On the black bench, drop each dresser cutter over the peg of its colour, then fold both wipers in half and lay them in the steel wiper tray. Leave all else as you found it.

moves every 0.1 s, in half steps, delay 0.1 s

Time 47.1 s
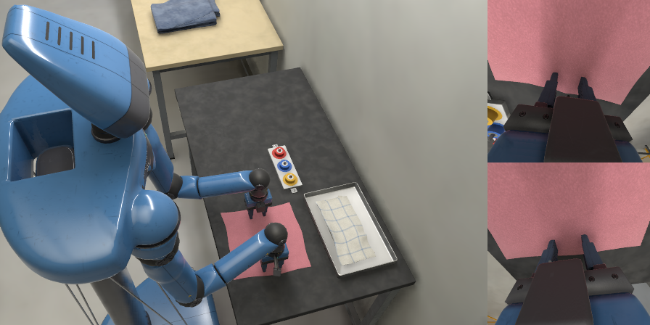C551 R529875435500600500597500525043e462829393 L517875489500600500403500475042e438829489

R502506501500502500490 L502506501500502500490
hold
R502506501502502501490 L500506500500502500490
L500506500500502500490
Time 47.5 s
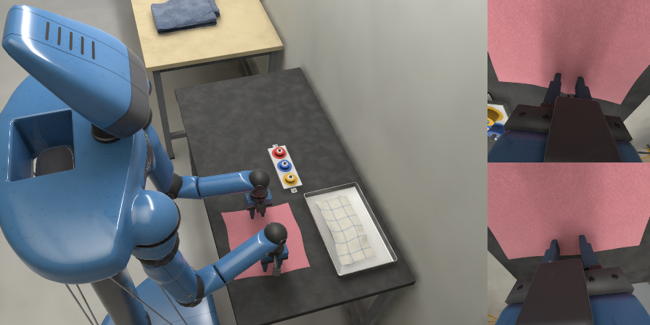C551 R529875435500600500597500524040e462829393 L517875489500600500403500476030e438829489

R502506501500502500500 L499506502500502500490
L501506503500502500490
R502506501500502500500 L501506503500500500494
R500506500500502500490 L501506503499500502500
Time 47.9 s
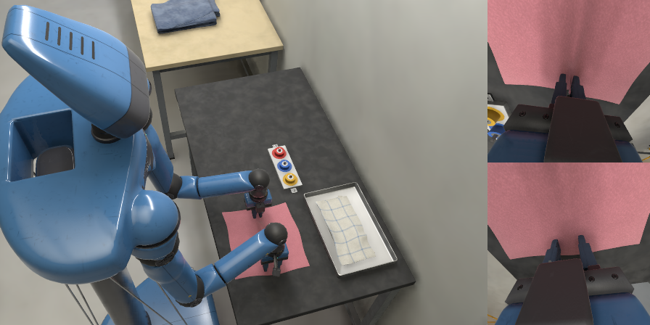C551 R529875435500600500597500523032e462829393 L517875489501600500403501478013e438829489

R500506500500502500490 L499506502499502502500
R502506501500502500490
R502506501500502500490 L499506502500502500500
R500506500500502500493
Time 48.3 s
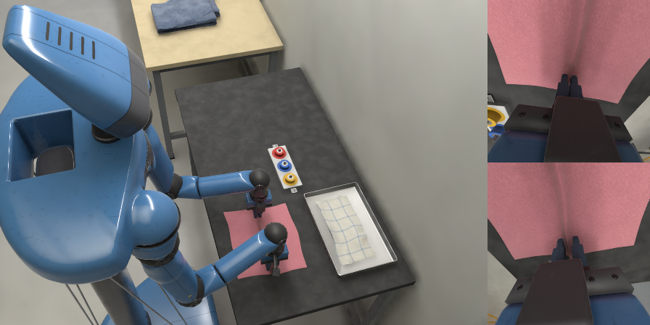C551 R529875435500600500598500522014e462829393 L518875489501600500402501478006e438829489

R500506500502502501493
hold
R503506499500500500500
hold
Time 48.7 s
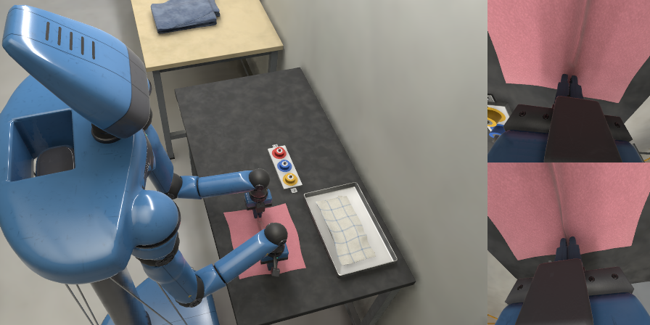C551 R529875435500600500598500521005e462829393 L517875489501600500402501479006e438829489

hold
R500482500501500496500 L497484501501500498500
R500456500502500492500 L497458501502500494500
R502432501502500488495 L500432500503500490495
R500418500502500486500 L501418498504500487500
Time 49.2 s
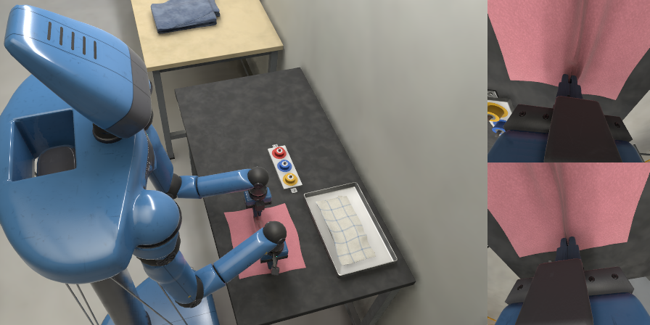C551 R529871435503600501598497521004e461829393 L517871489503600500402503479004e437829489

R500424500503500484500 L501424498504500482500
R502438501504500482500 L502438501504500480500
R506448502504500480500 L506448502504500482500
R508454501504500482500 L510452501504500482500
